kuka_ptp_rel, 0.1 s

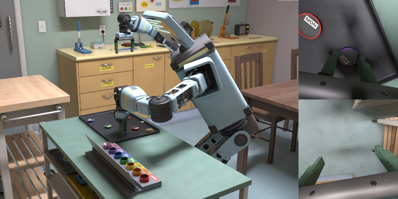R joints 156 49 -97 82 -70 111 -95, 524 -342 335, 1 0 -100, 76 65 1, 110. L joints 101 60 -76 117 79 -91 46, 456 288 18, 0 0 -100, 17 98 0, 40. Torso joints 336. Base. Camera 223 1935 702, 6 -95 -29, -100 -6 0

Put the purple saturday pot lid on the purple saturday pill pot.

L: PTP_REL {A1 1.21, A2 0.51, A3 1.13, A4 0.17, A5 1.63, A6 -1.54, A7 -0.40}
L: GRIP(36.1)
